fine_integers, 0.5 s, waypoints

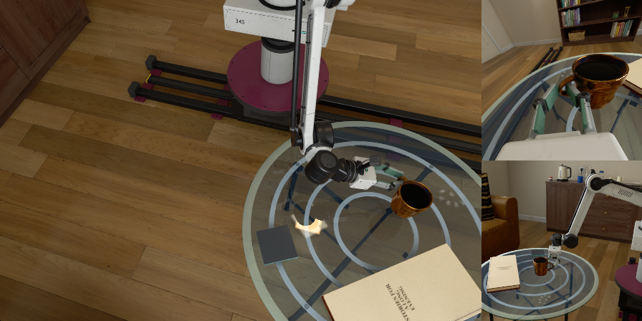R 575 487 98, -28 92 -28, 96 29 0, 16. Base. Camera 1132 196 954, -49 -17 -86, -29 96 -3
57512,48747,9795,-11626,-15673,-8714,1555,0,0,0

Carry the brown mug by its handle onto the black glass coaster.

68508,31643,9972,-13884,-14305,-10602,0,-1,17,0
